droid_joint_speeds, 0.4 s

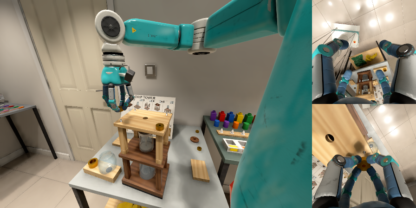R joints 71 60 -65 109 -92 89 -153, 436 -239 358, 1 1 -100, 80 59 1, 18, tips 0 -16 122, 15 0 122, 0 16 123, -16 0 122. L joints 75 88 -41 129 -62 104 115, 307 320 527, 0 0 -100, 63 77 0, 77, tips 0 45 123, 45 0 123, 0 -46 123, -46 0 123. Torso joints 590. Base. Head -50 20. Camera 136 -71 485, 61 -72 -34, -77 -64 0

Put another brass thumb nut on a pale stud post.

[-0.07, -0.03, -0.04, 0.01, -0.08, -0.06, 0.02, 0.97, 0.000, 0.000, 0.000, 0.000, 0.000, 0.000, 0.000, 0.000, 0.000, 0.000, 0.000, 0.000, 0.00, 0.00, 0.00, 0.00, 0.00, 0.00, 0.00, 0.38, 0.000, 0.000, 0.000, 0.000, 0.000, 0.000, 0.000, 0.000, 0.000, 0.000, 0.000, 0.000, 0.000, 0.000, 0.000, 0.000, 0.00, 0.00]
